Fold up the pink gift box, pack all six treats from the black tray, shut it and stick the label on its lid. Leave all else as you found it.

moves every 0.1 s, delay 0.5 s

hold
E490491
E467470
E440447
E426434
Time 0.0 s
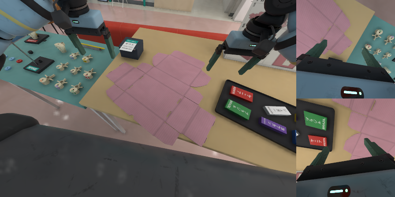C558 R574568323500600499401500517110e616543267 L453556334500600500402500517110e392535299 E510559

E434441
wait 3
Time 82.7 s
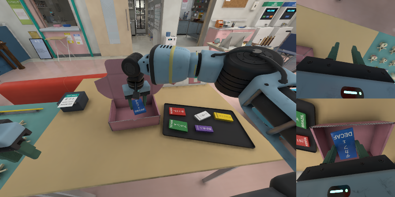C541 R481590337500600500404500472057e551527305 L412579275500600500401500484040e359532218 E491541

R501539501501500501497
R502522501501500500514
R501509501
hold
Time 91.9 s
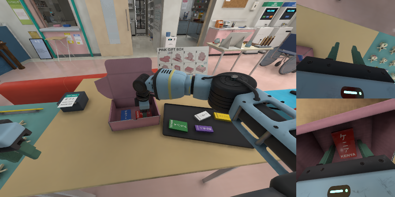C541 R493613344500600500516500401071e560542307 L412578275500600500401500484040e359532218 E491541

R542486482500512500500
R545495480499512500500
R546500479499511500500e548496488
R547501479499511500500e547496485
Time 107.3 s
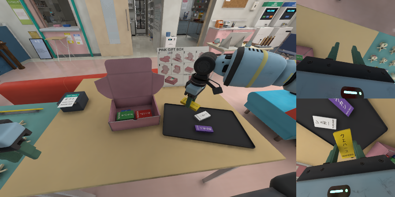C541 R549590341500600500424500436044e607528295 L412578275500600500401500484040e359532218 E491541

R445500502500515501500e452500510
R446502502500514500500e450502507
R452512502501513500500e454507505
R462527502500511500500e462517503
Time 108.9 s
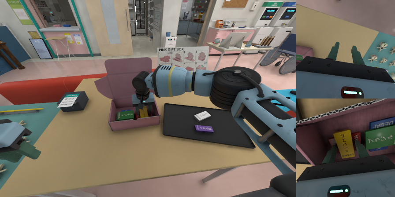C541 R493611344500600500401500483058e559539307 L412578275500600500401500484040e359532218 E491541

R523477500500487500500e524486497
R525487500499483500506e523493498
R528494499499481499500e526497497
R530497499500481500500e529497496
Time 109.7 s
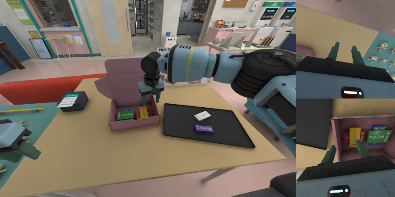C541 R507590343500600500409500458064e574527305 L412578275500600500401500484040e359532218 E491541

R534500499500481500500
R534500499500481499500
R533500499500481499500
R533500499500481500500e524500489
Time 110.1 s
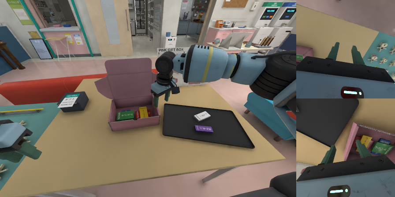C541 R521591343500600500425500434064e587528303 L412579275500600500401500484040e359532218 E491541

R533500499500481500500e525499487
R533499498500481500500e524502487
R534499499500481499500e522501487
R533501499500480499500
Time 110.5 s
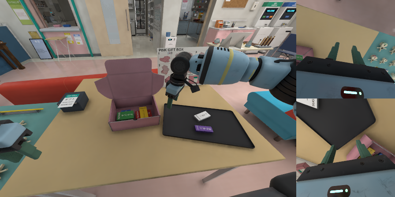C541 R535591343500600500447500415064e599530299 L412579275500600500401500484040e359532218 E491541

R532503499500480499500
R532506499499481500500
R531508499499481500500
R530511499500481499500
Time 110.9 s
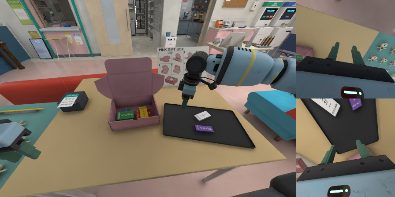C541 R550590342500600500473500404064e610529293 L412578275500600500401500484040e359532218 E491541

R529515499500481499500
R528518499500481500500
R528519499500481500500
R526517499500482500500e512504488
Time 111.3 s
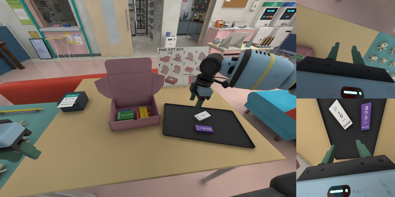C541 R564592342500600500502500400064e618532287 L412578275500600500401500484040e359532218 E491541

R516510500500489500500
hold
R500501500
hold
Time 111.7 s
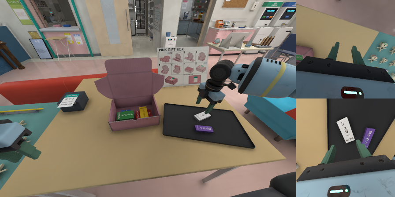C541 R576600341500600500531500405064e625536282 L412578275500600500401500484040e359532218 E491541

R500502500
R499512499
R498522499501500499500
R499526500
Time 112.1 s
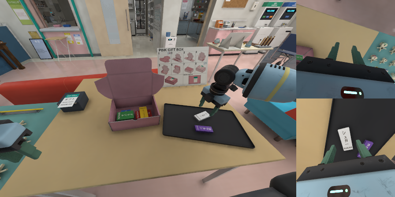C541 R580603341500600500540500408064e626537280 L412579275500600500401500484040e359532218 E491541

R500523500
R500516501
R499509501
R500503500
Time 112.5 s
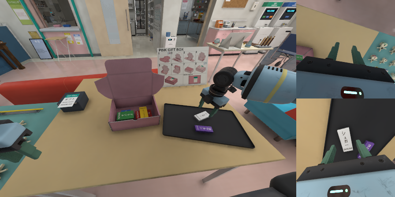C541 R580608341500600500540500408064e626539281 L412579275500600500401500484040e359532218 E491541

hold
R500500500
R500500500500500500497
hold
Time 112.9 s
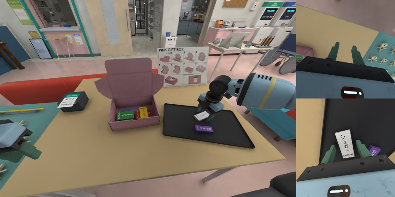C541 R579615341501600500540500408064e625541282 L412579275500600500401500484040e359532218 E491541

R500500500500500500497
R500500500500500500497
R500500500500500500497
R500500500500500500497
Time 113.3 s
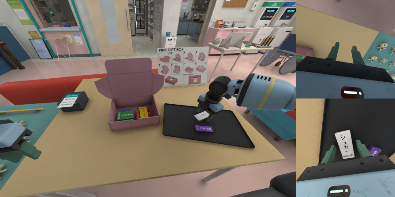C541 R580615341501600501540500408063e625541281 L412579275500600500401500484040e359532218 E491541

R500500500500500500497
R500500500500500500497
R500500500500500500497
R500500500500500500497
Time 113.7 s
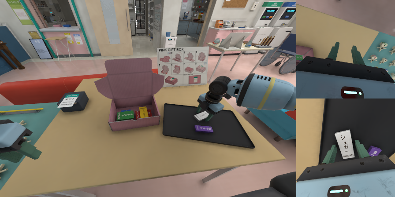C541 R580615341501600500540500408057e625541281 L412579275500600500401500484040e359532218 E491541

R500500500500500500497
R500500500500500500497
R500500500500500500497
R500500500500500500497
